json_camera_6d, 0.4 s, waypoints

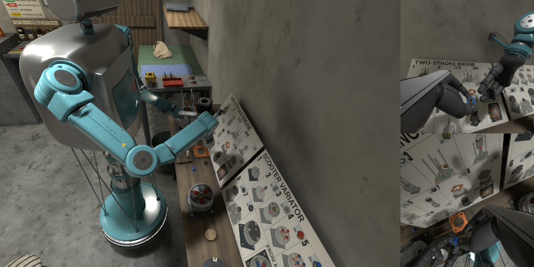R 9 14 984, -36 -16 92, 39 87 31, 8, tips 16 31 125, 15 64 126, 6 44 74. L -10 -7 1019, 39 91 -13, -91 40 5, 5, tips 16 -33 125, 15 -61 125, 7 -44 66. Base. Camera 836, 6 -75 -66
{"right": {"position": [0.009, 0.014, 0.984], "rotation": [0.846, -0.470, 0.251, 0.391, 0.868, 0.306], "gripper": 0.008, "thumb": [0.016, 0.031, 0.125], "index": [0.015, 0.064, 0.126], "middle": [0.006, 0.044, 0.074]}, "left": {"position": [-0.010, -0.007, 1.019], "rotation": [-0.096, -0.103, -0.990, -0.915, 0.401, 0.047], "gripper": 0.005, "thumb": [0.016, -0.033, 0.125], "index": [0.015, -0.061, 0.125], "middle": [0.007, -0.044, 0.066]}, "base": [0.000, 0.000, 0.000]}

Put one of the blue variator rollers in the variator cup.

{"right": {"position": [0.009, 0.014, 0.983], "rotation": [0.846, -0.471, 0.251, 0.392, 0.868, 0.305], "gripper": 0.008, "thumb": [0.016, 0.030, 0.125], "index": [0.015, 0.063, 0.126], "middle": [0.006, 0.044, 0.074]}, "left": {"position": [-0.011, -0.001, 1.024], "rotation": [-0.095, -0.104, -0.990, -0.915, 0.401, 0.045], "gripper": 0.000, "thumb": [0.016, -0.038, 0.123], "index": [0.016, -0.057, 0.124], "middle": [0.007, -0.044, 0.066]}, "base": [0.000, 0.000, 0.000]}
